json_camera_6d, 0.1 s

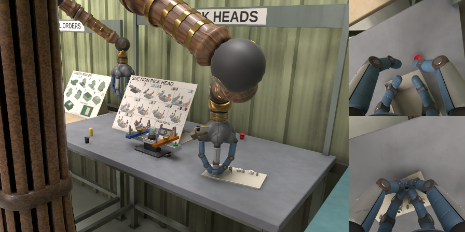R 146 186 1128, -3 96 26, 15 -26 96, 10, tips 0 -15 180, 15 0 181, 0 14 181, -15 0 181. L -293 -119 1811, -3 96 26, 30 -24 92, 42, tips 0 31 179, 31 0 178, 0 -30 179, -30 0 179. Base. Camera 507, 3 -96 -26
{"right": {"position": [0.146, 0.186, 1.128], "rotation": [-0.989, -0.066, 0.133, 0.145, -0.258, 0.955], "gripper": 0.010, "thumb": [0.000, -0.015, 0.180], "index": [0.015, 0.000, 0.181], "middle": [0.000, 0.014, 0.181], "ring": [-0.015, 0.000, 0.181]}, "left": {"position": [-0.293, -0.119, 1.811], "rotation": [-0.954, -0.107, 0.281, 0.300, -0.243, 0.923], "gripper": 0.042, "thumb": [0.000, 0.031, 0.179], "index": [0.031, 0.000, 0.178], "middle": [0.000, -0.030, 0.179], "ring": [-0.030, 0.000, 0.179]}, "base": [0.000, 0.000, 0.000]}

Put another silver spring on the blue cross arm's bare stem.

{"right": {"position": [0.147, 0.182, 1.126], "rotation": [-0.989, -0.066, 0.133, 0.146, -0.258, 0.955], "gripper": 0.000, "thumb": [0.000, -0.011, 0.176], "index": [0.008, 0.000, 0.175], "middle": [0.000, 0.007, 0.175], "ring": [-0.007, 0.000, 0.175]}, "left": {"position": [-0.292, -0.119, 1.811], "rotation": [-0.954, -0.107, 0.281, 0.299, -0.243, 0.923], "gripper": 0.042, "thumb": [0.000, 0.032, 0.179], "index": [0.031, -0.001, 0.179], "middle": [-0.001, -0.031, 0.179], "ring": [-0.030, 0.000, 0.179]}, "base": [0.000, 0.000, 0.000]}
